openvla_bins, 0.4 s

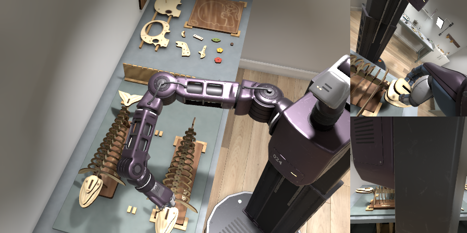R -38 276 1116, -1 58 81, 91 34 -24, 26, tips 12 18 105, 20 58 105, 5 55 105, -9 36 47, -18 35 43. Base. Camera 1289, 0 -58 -81

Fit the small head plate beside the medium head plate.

139 149 144 128 112 105 34 128 128 128 128 128 128 128 128 128 128 128 128 128 128 128 128 128 128
